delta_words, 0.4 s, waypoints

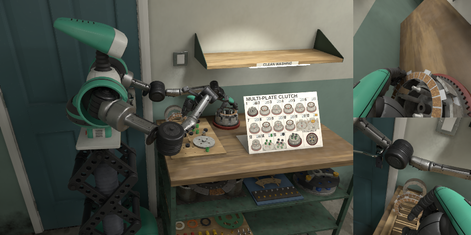R 33 586 1232, -44 89 13, -8 -18 98, 4, tips 15 33 124, 15 61 126, 6 43 74, -10 40 66, -21 40 59. L 311 727 1532, -2 99 15, -90 5 -43, 96, tips 15 21 118, 21 -116 118, 4 -111 122, -13 -117 116, -28 -107 101. Base. Camera 801, 0 44 90, 100 0 0

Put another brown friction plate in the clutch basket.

R right 0 open 1t500499500i500500500m500500500r500500500l499500499 L down 3t503503498i500496498m500496498r500497498l500498498 B500500500
